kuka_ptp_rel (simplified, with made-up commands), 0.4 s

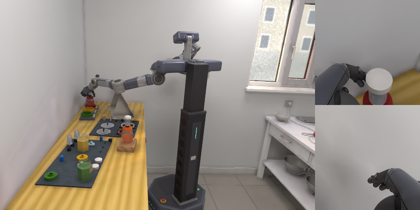R joints -36 103 47 110 -80 -115 -67, 416 -264 402, 0 0 -100, 100 0 0, 96, tips 15 -12 123, 21 106 124, 4 106 125, -13 107 122, -28 104 102. L joints 64 76 -81 42 78 -37 43, 647 599 139, 46 -31 -83, -57 -82 -1, 75, tips 15 -2 125, 24 -92 126, 6 -92 125, -10 -40 66, -21 -39 60. Torso joints 637. Base. Camera -1477 1079 739, 83 -47 -30, -47 -88 6

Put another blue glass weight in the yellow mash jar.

R: PTP_REL {A1 0.03, A2 -0.04, A3 0.10, A4 -0.10, A5 0.09, A6 0.08, A7 0.09}
L: PTP_REL {A1 2.89, A2 1.39, A3 1.21, A4 2.64, A5 0.47, A6 -2.62, A7 -0.70}
L: GRIP(74.5)
